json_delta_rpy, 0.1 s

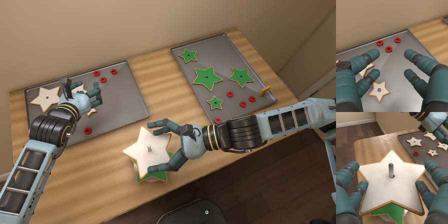R 403 93 186, 28 86 -43, 95 -31 0, 98, tips 19 -57 131, 19 57 131, -19 48 132, -19 -49 132. L 686 232 133, 78 -37 -50, -42 -91 0, 36, tips 19 26 131, 19 -26 131, -19 -28 132, -19 29 131. Base. Camera 270 129 668, 41 -19 -89, -37 -93 4

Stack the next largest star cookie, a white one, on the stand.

{"right": {"position": {"x": 0.0, "y": 0.0, "z": -17.9}, "grip": 0.88}}
